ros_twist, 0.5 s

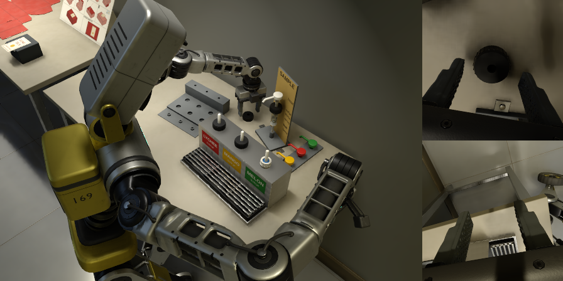R 449 -340 244, 0 0 -100, -96 -29 0, 50. L 598 309 41, 0 0 -100, 100 -7 0, 64. Base. Camera -2 -694 1062, 28 64 -72, 92 -40 0

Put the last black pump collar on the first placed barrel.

right_twist: {linear: {x: 0.000, y: 0.000, z: 0.000}, angular: {x: 0.00, y: 0.00, z: 0.00}}
right_gripper: {position: 0.050}
left_twist: {linear: {x: -0.001, y: 0.000, z: -0.045}, angular: {x: 0.00, y: 0.00, z: 0.00}}
left_gripper: {position: 0.064}
cmd_vel: {linear: {x: 0.000, y: 0.000}, angular: {z: 0.000}}
